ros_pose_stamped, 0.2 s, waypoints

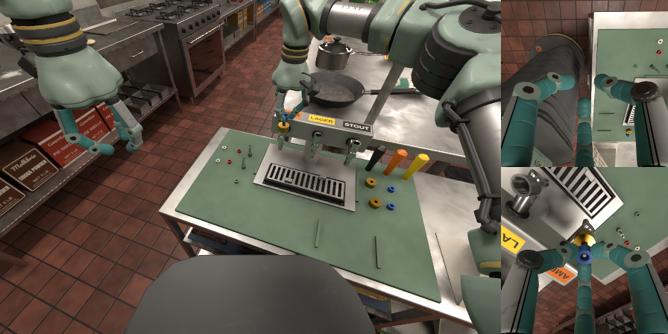R 606 -99 1050, 0 0 -100, 9 100 0, 16, tips 0 -16 146, 15 8 146, -13 7 146. L 375 230 1146, 0 0 -100, 98 17 0, 28, tips 0 22 147, 19 -11 146, -19 -11 146. Base. Head 0 48. Camera 105 1 1382, 67 0 -75, 0 -100 0
right_pose: {position: {x: 0.6056, y: -0.0988, z: 1.0499}, orientation: {x: 0.045, y: 0.999, z: 0.000, w: 0.001}}
right_gripper: {position: 0.0160}
right_thumb: {thumb_x: 0.0000, thumb_y: -0.0164, thumb_z: 0.1462}
right_index: {index_x: 0.0147, index_y: 0.0084, index_z: 0.1461}
right_middle: {middle_x: -0.0126, middle_y: 0.0073, middle_z: 0.1457}
left_pose: {position: {x: 0.3752, y: 0.2301, z: 1.1464}, orientation: {x: -0.643, y: -0.766, z: 0.000, w: 0.001}}
left_gripper: {position: 0.0275}
left_thumb: {thumb_x: 0.0000, thumb_y: 0.0219, thumb_z: 0.1466}
left_index: {index_x: 0.0186, index_y: -0.0108, index_z: 0.1464}
left_middle: {middle_x: -0.0189, middle_y: -0.0110, middle_z: 0.1461}
base: {forward: 0.0000, left: 0.0000, turn_left: 0.000}
head: {pan: 0.001, tilt: 0.836}

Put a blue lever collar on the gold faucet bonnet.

right_pose: {position: {x: 0.6064, y: -0.0988, z: 1.0432}, orientation: {x: 0.044, y: 0.999, z: 0.000, w: 0.001}}
right_gripper: {position: 0.0010}
right_thumb: {thumb_x: 0.0000, thumb_y: -0.0113, thumb_z: 0.1441}
right_index: {index_x: 0.0083, index_y: 0.0053, index_z: 0.1430}
right_middle: {middle_x: -0.0065, middle_y: 0.0032, middle_z: 0.1426}
left_pose: {position: {x: 0.3753, y: 0.2303, z: 1.1463}, orientation: {x: -0.643, y: -0.766, z: 0.000, w: 0.001}}
left_gripper: {position: 0.0273}
left_thumb: {thumb_x: 0.0000, thumb_y: 0.0212, thumb_z: 0.1466}
left_index: {index_x: 0.0188, index_y: -0.0108, index_z: 0.1464}
left_middle: {middle_x: -0.0190, middle_y: -0.0110, middle_z: 0.1461}
